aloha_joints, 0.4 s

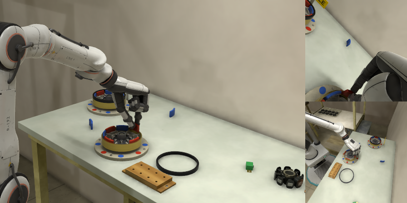R joints -42 2 113 -58 43 41, 549 309 929, 16 -17 -97, 95 30 11, 0, tips 22 56 176, 24 79 178, 9 64 90, -14 61 80, -31 59 72. Torso joints 371. Base. Camera 12 -907 1544, 41 83 -37, 90 -43 4
[-0.729, 0.031, 1.981, -1.009, 0.742, 0.724, 0.00, 0.022, 0.056, 0.176, 0.024, 0.079, 0.178, 0.009, 0.064, 0.090, -0.014, 0.061, 0.080, -0.031, 0.059, 0.072, 0.371, 0.000, 0.000, 0.000]

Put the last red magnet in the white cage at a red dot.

[-0.731, 0.042, 1.990, -1.027, 0.727, 0.757, 0.00, 0.024, 0.066, 0.173, 0.025, 0.070, 0.174, 0.009, 0.063, 0.090, -0.014, 0.061, 0.080, -0.030, 0.059, 0.073, 0.371, 0.000, 0.000, 0.000]
